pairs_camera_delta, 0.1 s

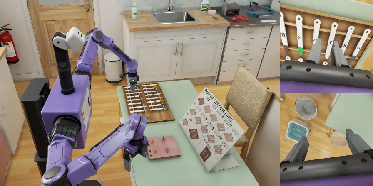R -16 294 1094, 0 83 56, 66 -42 62, 94. L -56 -27 1903, -1 83 55, -18 -55 82, 28. Base. Camera 1910, 1 -83 -56

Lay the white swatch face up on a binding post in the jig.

R: position x=+0 y=+1 z=-1 rotation rx=+0.0 ry=+0.0 rz=+0.0 | L: position x=-3 y=+6 z=+19 rotation rx=+0.5 ry=+0.0 rz=+0.0 | base forward=+0 left=+0 turn_left=+0.0
